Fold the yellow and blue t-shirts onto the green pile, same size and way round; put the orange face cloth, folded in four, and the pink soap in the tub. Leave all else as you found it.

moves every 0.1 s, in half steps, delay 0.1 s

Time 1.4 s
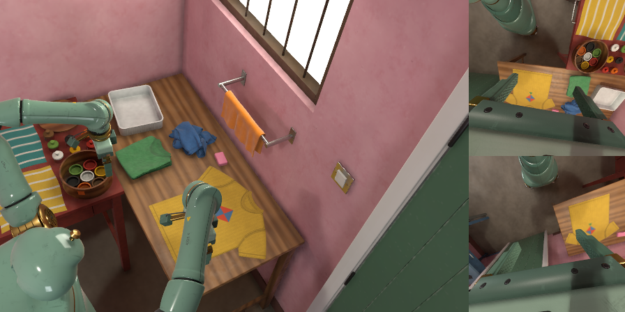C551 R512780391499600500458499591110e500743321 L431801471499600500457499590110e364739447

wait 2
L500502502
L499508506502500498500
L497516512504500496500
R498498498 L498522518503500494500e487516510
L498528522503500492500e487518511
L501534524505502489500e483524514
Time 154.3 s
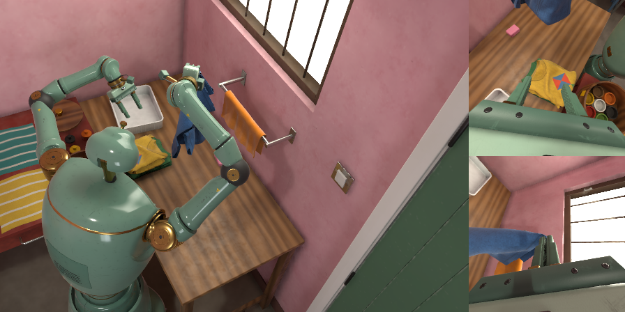C551 R499766549517536592507407535002e536783457 L435854579555576466443504418060e348834558

R491506473490508501500 L506474477480486484500
R491508471488510503500 L509474475482490482500
R490512469487510506500 L511476471485492477500
R490516467487512506500 L512476466487496475500
R490520467487512506500 L512478464485496475500
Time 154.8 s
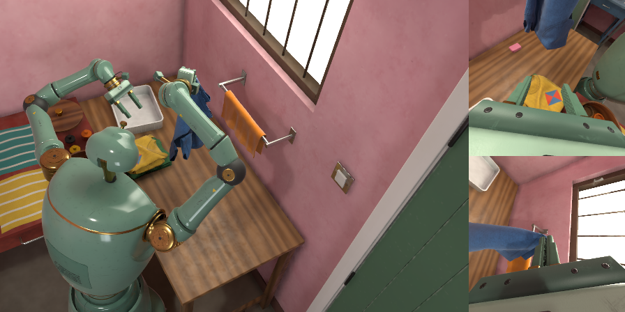C551 R497768541523546586513411544002e532779454 L438848573570560462452501412060e342838555

R490522467485512506500 L514478464485496474500
R490522467483512506500 L514478464487496473500
R492520467484514504500 L512476464487496475500
R490520465484512504500e485490496 L512476462487496475500e476506483
R490520465485512506500e488494503 L512476462487496473500e476506483
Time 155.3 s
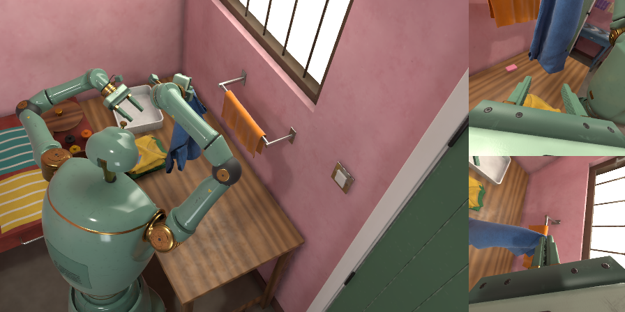C551 R494774533530558576522418553002e528775452 L441842564583538459455501411060e336841551

R490520467485512506500e488494501 L510478467487496475500e480508484
R493516473489510505500 L509482473488498479500e489508489
R494512481490508503500 L506486479490498485500
R497504488
hold
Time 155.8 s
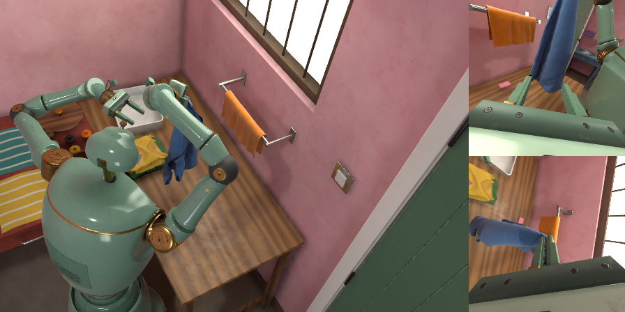C551 R492778526534567566530425560002e526773451 L444837557589519459458499409060e332843548

hold
hold
L500498498
hold
R500500500 B500500492
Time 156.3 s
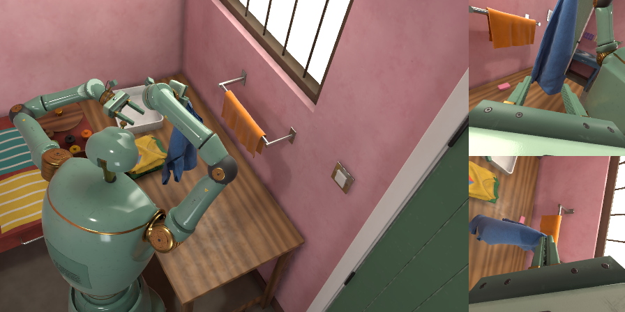C551 R492778526534567566530426560002e526773451 L444837557589518459458500409060e332843548

B500500478
B500500463
B500500450
B500500440
B500500432
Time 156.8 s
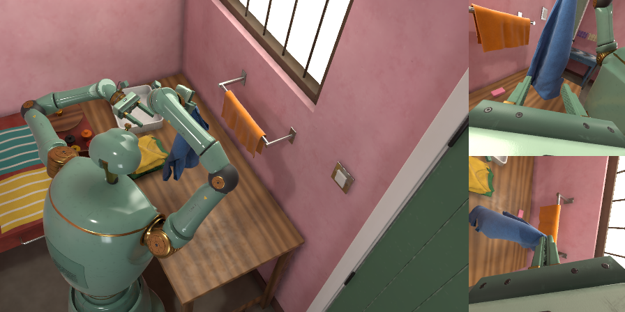C551 R503778517542567562537426556002e527773436 L458837553583518448447500415060e350843560

B500500427
B500500425
B500500427
L500500498500500498500 B500500433
B500500441
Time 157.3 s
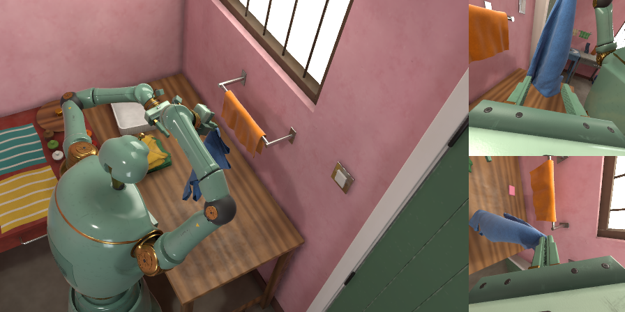C551 R521778493556567549550426544002e524773409 L488837540567518428427500432060e385843574

B500500452
B500500465
L496498500 B500500480
hold
hold
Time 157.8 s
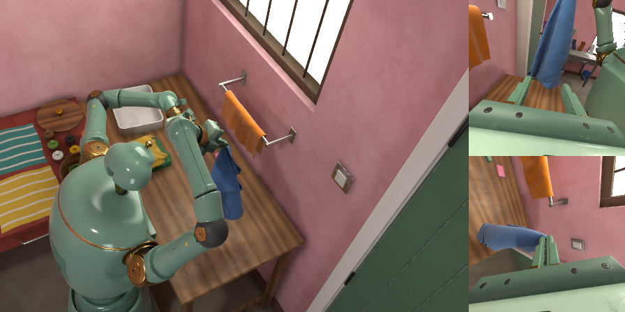C551 R528778479562567541556426537002e520773398 L501837530557518420418500442060e400843578

hold
hold
hold
hold
hold
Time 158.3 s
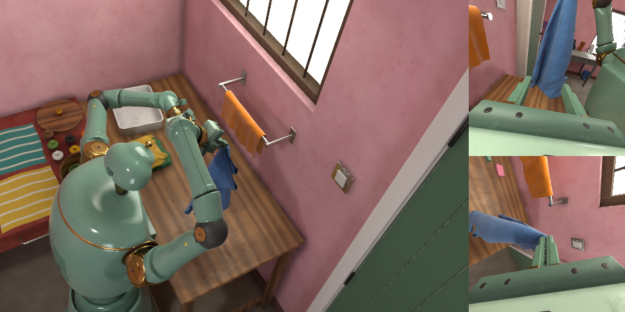C551 R528778479562567541556426537002e520773398 L501837530557518420418500442060e400843578

hold
hold
hold
hold
hold
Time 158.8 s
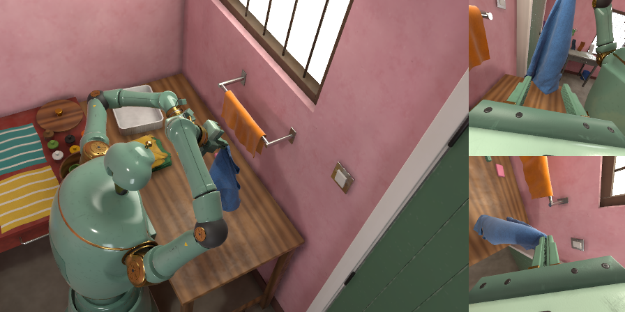C551 R528778479562567541556426537002e520773398 L501837530557518420418500442060e400843578

hold
hold
hold
hold
hold
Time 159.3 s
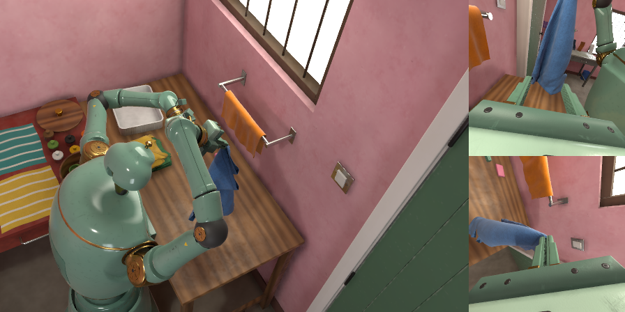C551 R528778479562567541556426537002e520773398 L501837530557518420418500442060e400843578

hold
hold
hold
hold
hold
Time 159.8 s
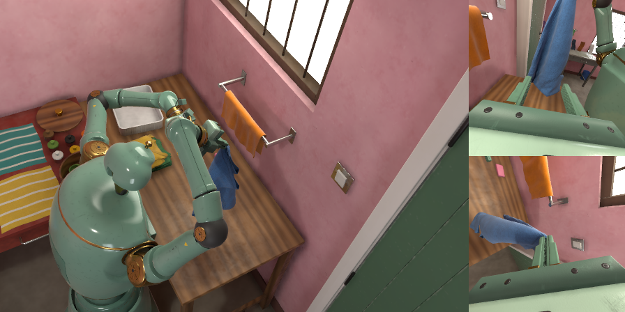C551 R528778479562567541556426537002e520773398 L501837530557518420418500442060e400843578

hold
hold
hold
hold
hold
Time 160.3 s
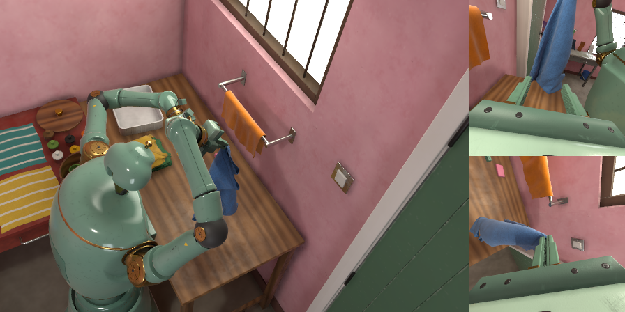C551 R528778479562567541556426537002e520773398 L501837530557518420418500442060e400843578

hold
hold
hold
hold
hold
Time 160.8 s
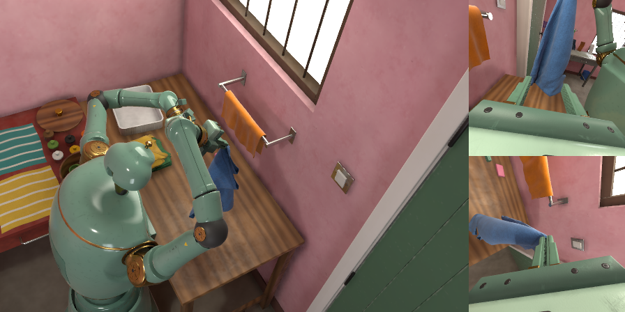C551 R528778479562567541556426537002e520773398 L501837530557518420418500442060e400843578

hold
hold
hold
hold
hold
